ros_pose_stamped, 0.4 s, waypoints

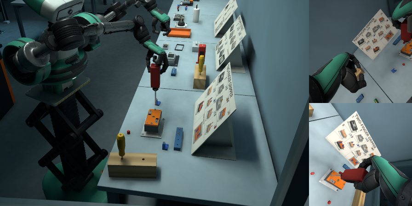R 482 101 293, 6 -30 -95, 95 30 -3, 37, tips 14 18 125, 23 70 125, 7 70 126, -10 43 56, -21 37 54. L 388 360 354, 1 0 -100, -100 1 -1, 9, tips 18 -30 106, 18 -64 108, 6 -43 74, -10 -40 66, -21 -39 60. Base. Camera 975 -943 883, -36 75 -55, 90 43 0
right_pose: {position: {x: 0.4823, y: 0.1015, z: 0.2929}, orientation: {x: 0.582, y: 0.798, z: -0.104, w: 0.114}}
right_gripper: {position: 0.0372}
right_thumb: {thumb_x: 0.0139, thumb_y: 0.0180, thumb_z: 0.1246}
right_index: {index_x: 0.0230, index_y: 0.0698, index_z: 0.1252}
right_middle: {middle_x: 0.0068, middle_y: 0.0705, middle_z: 0.1256}
right_ring: {ring_x: -0.0104, ring_y: 0.0429, ring_z: 0.0562}
right_little: {little_x: -0.0211, little_y: 0.0375, little_z: 0.0542}
left_pose: {position: {x: 0.3882, y: 0.3598, z: 0.3542}, orientation: {x: -0.704, y: 0.710, z: -0.004, w: 0.003}}
left_gripper: {position: 0.0092}
left_thumb: {thumb_x: 0.0178, thumb_y: -0.0295, thumb_z: 0.1059}
left_index: {index_x: 0.0180, index_y: -0.0642, index_z: 0.1079}
left_middle: {middle_x: 0.0064, middle_y: -0.0432, middle_z: 0.0738}
left_ring: {ring_x: -0.0100, ring_y: -0.0400, ring_z: 0.0660}
left_little: {little_x: -0.0213, little_y: -0.0387, little_z: 0.0597}
base: {forward: 0.0000, left: 0.0000, turn_left: 0.000}

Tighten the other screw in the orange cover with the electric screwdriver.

right_pose: {position: {x: 0.4802, y: 0.1040, z: 0.2915}, orientation: {x: 0.588, y: 0.794, z: -0.104, w: 0.116}}
right_gripper: {position: 0.0224}
right_thumb: {thumb_x: 0.0143, thumb_y: 0.0351, thumb_z: 0.1216}
right_index: {index_x: 0.0227, index_y: 0.0618, index_z: 0.1236}
right_middle: {middle_x: 0.0056, middle_y: 0.0613, middle_z: 0.1226}
right_ring: {ring_x: -0.0106, ring_y: 0.0431, ring_z: 0.0557}
right_little: {little_x: -0.0205, little_y: 0.0375, little_z: 0.0545}
left_pose: {position: {x: 0.3418, y: 0.4143, z: 0.3325}, orientation: {x: -0.704, y: 0.710, z: -0.001, w: 0.004}}
left_index: {index_x: 0.0181, index_y: -0.0636, index_z: 0.1078}
left_middle: {middle_x: 0.0064, middle_y: -0.0433, middle_z: 0.0731}
left_ring: {ring_x: -0.0104, ring_y: -0.0401, ring_z: 0.0657}
left_little: {little_x: -0.0208, little_y: -0.0386, little_z: 0.0589}
base: {forward: -0.0001, left: 0.0001, turn_left: 0.000}
